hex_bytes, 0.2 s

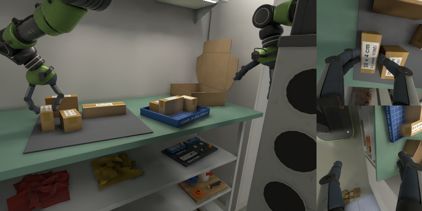R 362 98 681, -18 94 29, -49 -34 80, 126, tips 0 -75 146, 12 74 147, -12 74 147. L -400 200 635, 0 100 0, 85 0 52, 36, tips 0 27 146, 12 -26 147, -12 -27 147. Base. Camera 277, 1 27 96, 100 -4 0

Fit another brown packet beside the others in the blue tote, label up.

800800800800800800000800800800800800800800800800800800800800800800D368007DB7F78008187FD800800800800800800
